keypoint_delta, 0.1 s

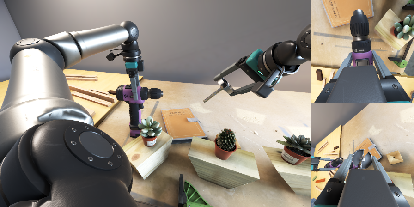R 226 174 401, -20 66 72, 73 59 -34, 60. L -78 260 511, 5 100 -1, -3 -1 -100, 59. Camera 477, 0 52 86, 100 0 0

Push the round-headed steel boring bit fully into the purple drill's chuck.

R487506494502484504471489508 L505500504491501510512499488
